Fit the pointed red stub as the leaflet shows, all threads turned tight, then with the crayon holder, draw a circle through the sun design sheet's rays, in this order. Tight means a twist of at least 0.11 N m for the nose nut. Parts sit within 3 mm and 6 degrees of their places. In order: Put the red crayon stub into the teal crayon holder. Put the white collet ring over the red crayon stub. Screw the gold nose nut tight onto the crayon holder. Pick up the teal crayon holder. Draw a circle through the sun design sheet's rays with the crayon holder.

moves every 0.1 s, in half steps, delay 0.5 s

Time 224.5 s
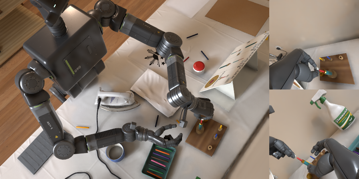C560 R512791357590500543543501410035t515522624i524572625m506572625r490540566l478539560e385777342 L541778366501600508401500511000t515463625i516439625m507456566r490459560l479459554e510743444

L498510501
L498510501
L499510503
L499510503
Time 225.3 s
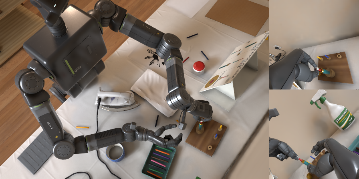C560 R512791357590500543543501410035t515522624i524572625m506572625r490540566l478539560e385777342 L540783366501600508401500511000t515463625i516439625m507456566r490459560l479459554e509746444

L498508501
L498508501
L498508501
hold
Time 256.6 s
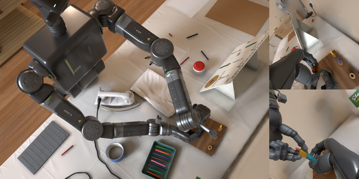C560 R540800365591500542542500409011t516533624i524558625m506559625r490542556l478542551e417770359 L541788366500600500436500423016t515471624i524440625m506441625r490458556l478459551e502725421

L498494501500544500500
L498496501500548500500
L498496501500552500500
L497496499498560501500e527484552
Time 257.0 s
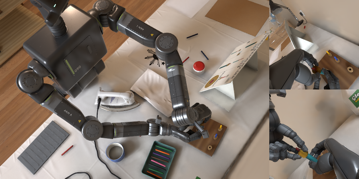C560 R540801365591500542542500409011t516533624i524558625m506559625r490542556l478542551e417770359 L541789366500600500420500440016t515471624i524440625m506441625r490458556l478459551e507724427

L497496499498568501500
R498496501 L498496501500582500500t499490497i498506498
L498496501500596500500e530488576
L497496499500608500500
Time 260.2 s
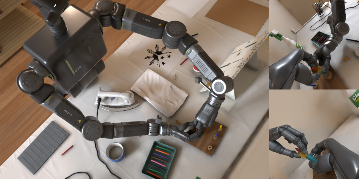C560 R540800365591500542542500409011t516533624i524558625m506558625r490542556l478542551e417770359 L540789366500600499565501576016t514471625i524440625m506441625r490457556l478459551e515728444

Lt500502500r500500503l501502503
Lt501500500r500501504l501502505
Li499498500r500503504
L497498499502496499500t501500500i499498500m500498500r500502506
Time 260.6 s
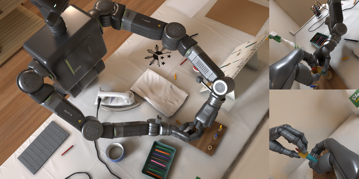C560 R540801365591500542542500409011t515533624i524558625m506559625r490542556l478542551e417770359 L540788366499600499567501574020t514473625i524438626m506439626r490457556l478459551e515728443

L497498499502470499500t500501500i500497500m501497500l500500502
L498496501499440498500i500498500r500500504e533490578
L499496504499420498500l500500502
L499496503500416500500e524462572
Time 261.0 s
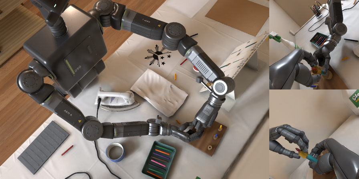C560 R540801365591500542542500409011t515533624i524558625m506559625r490542556l478542551e417770359 L540788366500600499567501574029t514476625i524433626m506433626r490458559l479461554e515728443

L497498499498418501500l500500502
L495496498498428501500
L496498499498434501500
L496496501500436500500
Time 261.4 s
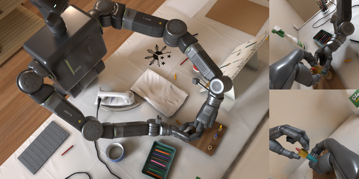C560 R540801365591500542542500409011t515533624i524558625m506558625r490542556l478542551e417770359 L541789366500600500551500586032t515476625i524430626m506430626r490460565l479461557e518727450

L496498501500436500500e501476496
L496496499500434500500e499506498
L498498501500432500500
L500496500499426498500
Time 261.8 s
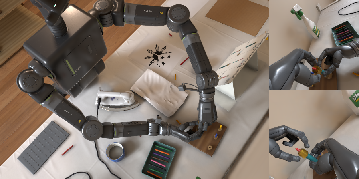C560 R540801365591500542542500409011t515533624i524558625m506559625r490542556l478542551e417770358 L541789366500600500499500600032t515476625i524430626m507429626r490460566l478461559e521719461

L499496498499412498500
L499496498500396500500e484508438
L497498499500388500500
L497498499502384499500e466512406
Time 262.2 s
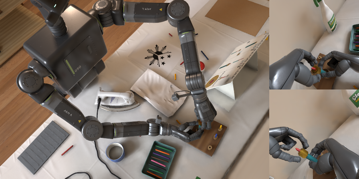C560 R540801365591500542542500409011t515533624i524558625m506559625r490542556l478542551e417770358 L540789366500600501456499590032t515476625i524430626m507429626r490460566l478461559e522714462

L496500501502384499500
L496496501502386499500
L496498501502388499500e439526403
L496498501502392499500
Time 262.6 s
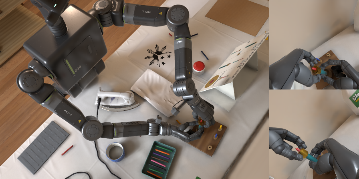C560 R540800365591500542542500409011t515533624i524558625m506559625r490542556l478542551e417770358 L541788366500600500414500550032t515476625i524430626m507429626r490460566l478461559e520716455

L494498502501406502500
L494500502501426502500t500495500i500505500m500505500
L494498502500460500500t500494500i500506500m500506500
L496498501502486499500t500494500i500506500m500506500
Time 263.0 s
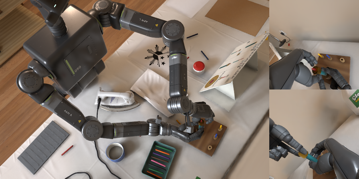C560 R540801365591500542542500409011t515533624i524558625m506559625r490542556l478542551e417770359 L541788366500600500404500474032t515476625i524430626m507429626r490460566l478461559e513720437

Lt500494500i500506500m500506500
Lt500500499i500506500m500506500
Li500504500m500501500
Lt501493498i499502499m499502498
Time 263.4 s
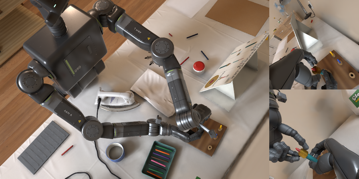C560 R540800365591500542542500409011t515533624i524558625m506559625r490542556l478542551e417770359 L541788366500600500440500420031t515476625i524431626m507430626r490460566l478461559e500725419

Lt501485496i499503498m499503497r500500498l501500498
Lt501484496m499505498r500500497
Lt501488497i499505498l501499497
Lr500500497
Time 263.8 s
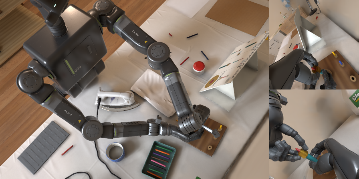C560 R540801365591500542542500409011t515533624i524558625m506559625r490542556l478542551e417770359 L541788366500600501445500416019t515471625i524438626m507437626r490460566l478461559e498725416

Li499506498r500500497l501500498
Ll500500498
Lr500500497l500500498
Lt502488497l500500498
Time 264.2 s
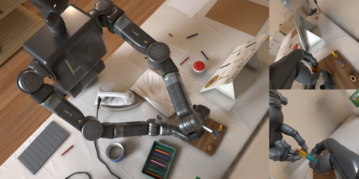C560 R540800365591500542542500409011t515533624i524558625m506559625r490542556l478542551e417770359 L541788366500600501445500417017t515469624i524438625m506438625r490460564l479461558e498725416

Li499506498r500499497l500499498
L497496503500506500500l500499498
L497498503500514500500t502487497m500505498
L498498505499522498500i499507498r499499499l500499499
L497498503499524498500t501487496l500499499
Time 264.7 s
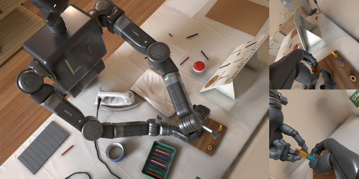C560 R540800365591500542542500409011t515533624i524558625m506559625r490542556l478542551e417770359 L541788366500600501445500417017t515469624i524438625m506438625r491460560l479460554e498725416

L499498503500526500500t500486496i499508498m500506498r499499499e524488525
L498498501500530500500r500499499
L498498501500532500500r500498499
L498498501500534500500t499486496
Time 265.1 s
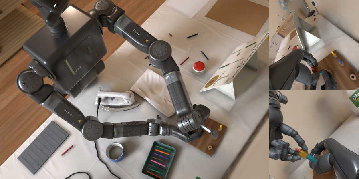C560 R540800365591500542542500409011t515533624i524558625m506559625r490542556l478542551e417770359 L541789366500600501440500420016t515469624i524438625m506438625r491459557l479459552e499725418

L498498501500536500500
L499498503500538500500
L499498503500542500500
L498498501500546500500
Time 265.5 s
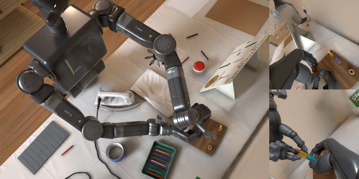C560 R540800365591500542542500409011t515533624i524558625m506558625r490542556l478542551e417771359 L541788366500600500425501434015t516469624i524438625m506439625r490458556l478458551e505723424

L498498501500550500500e524484542
L498498501498552501500
L498498501498560501500
L498498501500568500500t498486496
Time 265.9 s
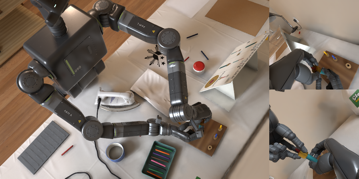C560 R540800365591500542542500409011t515533624i524558625m506559625r490542556l478542551e417770359 L541788366500600500411501454015t516469624i524439625m506439625r490457556l478458551e509722430

L500498500500584500500e528486566
L499498498500598500500
L498498501500606500500
L498498501498608501500e516488562
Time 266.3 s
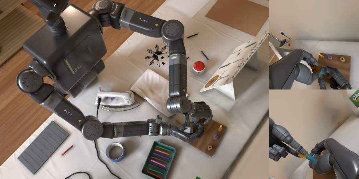C560 R540800365591500542542500409011t515533624i524558625m506558625r490542556l478542551e417770359 L541788366500600500401500488015t516469624i524439625m506439625r490457556l478458551e514719439

L498498501499600503500
L497498499498582501500e504486524
Rt503520493m500492497r500501500 L497498499498570501500
L499498498498564501500
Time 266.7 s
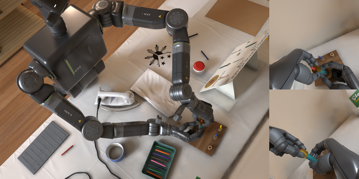C560 R540800365591500542542500409011t515533624i524558625m506559625r490542556l478542551e417770359 L541789366500600501411500546015t515469624i524439625m506439625r490457556l478458551e519717452

L499498498498562501500
L497498499498562501500
L496498499500558500500t498486496
L496498499500554500500
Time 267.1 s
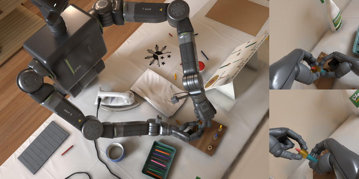C560 R540800365591500542542500409011t515533624i524558625m506558625r490542556l478542551e417770359 L540789366500600501457499590015t515469624i524439625m505438625r490457556l478458551e521714461

L496498499499550498500
L497498499499538498500
L497498499500520500500
hold
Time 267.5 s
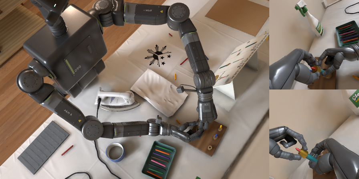C560 R540801365591500542542500409011t516533624i524558625m507559625r490543556l478542551e417770359 L541789366499600500499500600015t515469624i524439625m505438625r490457556l478458551e521719462

hold
hold
hold
L496496501500516500500
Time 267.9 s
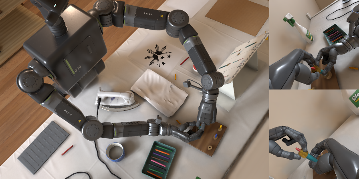C560 R540801365591500542542500409010t516533624i524559625m507559625r490543556l478542551e417770359 L540789366500600500528500596015t514469624i524439625m505438625r490457556l478458551e520725458

L498498501500530500500
L497498499500536500500
L496498499499534498500
L496498499500532500500
L496498501500530500500
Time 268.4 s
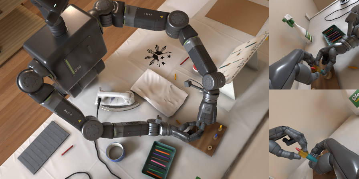C560 R540801365591500542542500409010t516533624i524559625m507559625r490543556l478542551e417770359 L540789366499600500530500595015t514469624i524439625m505438625r490457556l478458551e520725457

L496498499500528500500
L496498499500524500500t500490497i499505498m501504498
L496496499502516499500t500496499i499502499m500502499
Lt500501500i500499500m500499500
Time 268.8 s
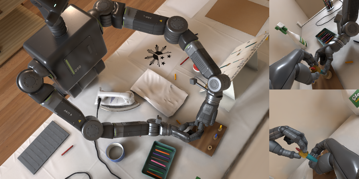C560 R540801365591500542542500409010t516533624i524559625m507559625r490543556l478542551e417770359 L540789366500600500552500586015t514469624i524439625m505438625r490457556l478458551e518727451

Lt500501500i500499500
Lt500501500i500498500m500498500
L498498501t500501500i500497500m500497500
Lt500504500i500495500m500495500r500501501l500501501
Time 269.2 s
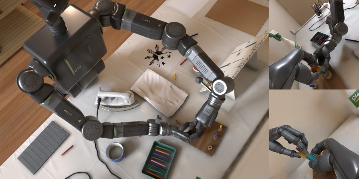C560 R540801365591500542542500409010t516533624i524559625m507559625r490543556l478542551e417770359 L540789366499600500566501575016t514469624i524439625m506438625r490457556l478458551e515728444

Li500495500r500501502l500500503
Lt501503499r500502506l500502505
Lt501501500r500501504l500501503
L498498501500494500500t501501500i500498500m501498500r500501507l501502505
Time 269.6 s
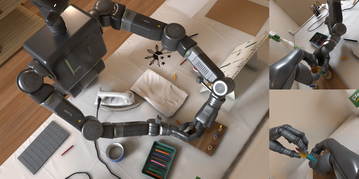C560 R540801365591500542542500409010t516533624i524559625m507559625r490543556l478542551e417770359 L540789366500600501568500574020t514472625i524437625m506437625r490457556l478458551e514728442

L498498501500468500500t500501500m501497500r500501505e521492546
L498498501500440500500r500501503l501501503
L497496503500424500500m500499500r500500502
L496494501497420499500r500500501l500500501e524466572
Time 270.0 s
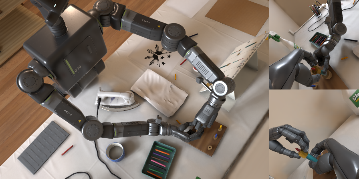C560 R540801365591500542542500409011t516533624i524559625m507559625r490543556l478542551e417770359 L540789366500600501567500574029t514475624i524432625m506432625r490459560l478460555e514728442

L496496501499422498500
L497496499500428500500
L496498499498434501500
L497496499498438501500e502444499
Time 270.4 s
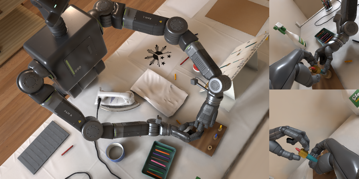C560 R540801365591500542542500409011t516533624i524559625m507559625r490543556l478542551e417771358 L541789366499600501545499589032t515476624i524430625m507429625r490460565l479461559e518727450

L496496501500440500500e500458494
L496496499500438500500e499486492
L496498499500436500500e499516498
L499496498500432500500
